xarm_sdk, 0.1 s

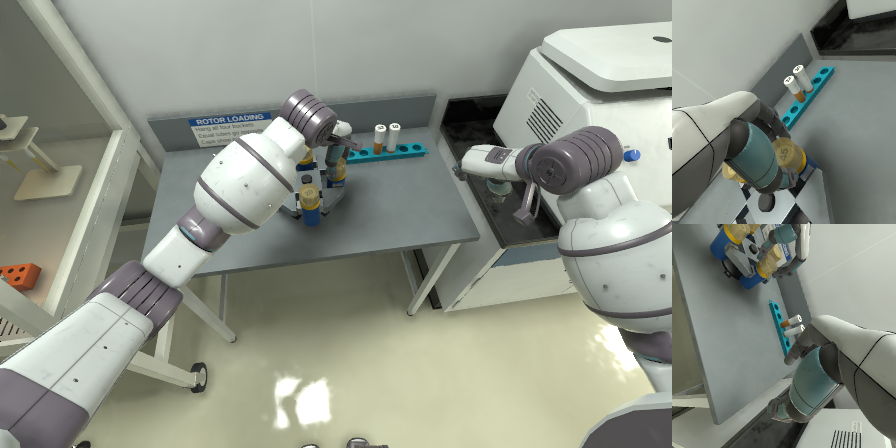R 590 -361 967, 28 -32 -90, 77 64 0, 42, tips 21 16 153, 21 100 155, 8 55 93. L 733 -43 912, 1 2 -100, -93 37 0, 43, tips 21 -26 153, 33 -90 154, 9 -89 154. Base. Camera 141 -4 1500, 56 -4 -83, -6 -100 0
right.set_servo_cartesian([590.3, -360.8, 966.7, 179.7, 25.2, 129.8])
right.set_gripper_position(297)
right.move_thumb(21.4, 15.6, 153.2)
right.move_index(21.1, 100.4, 154.8)
right.move_middle(8.3, 54.7, 92.7)
left.set_servo_cartesian([733.3, -42.7, 912.0, -179.9, 1.2, -111.9])
left.set_gripper_position(306)
left.move_thumb(21.4, -26.4, 153.1)
left.move_index(33.1, -90.0, 154.0)
left.move_middle(9.0, -89.3, 153.7)
base.move(0.0, 0.0, 0.0)

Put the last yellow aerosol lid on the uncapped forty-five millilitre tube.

right.set_servo_cartesian([591.4, -361.3, 966.1, 179.8, 25.2, 129.8])
right.set_gripper_position(299)
right.move_thumb(21.6, 15.3, 153.2)
right.move_index(21.1, 100.6, 154.8)
right.move_middle(8.1, 54.2, 92.2)
left.set_servo_cartesian([735.0, -42.2, 906.9, -180.0, 0.6, -137.4])
left.set_gripper_position(199)
left.move_thumb(20.9, -38.5, 151.0)
left.move_index(32.9, -84.9, 153.3)
left.move_middle(9.0, -83.2, 152.4)
base.move(-0.1, -0.2, 0.0)
